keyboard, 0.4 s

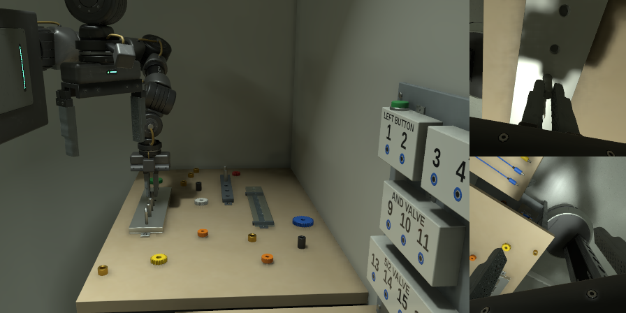R -198 161 671, 0 100 0, -64 0 -77, 110. L -245 456 1242, 0 100 0, 100 0 6, 11. Base. Camera 517, 0 27 96, 100 0 0

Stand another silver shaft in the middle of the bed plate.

L> f6 x11
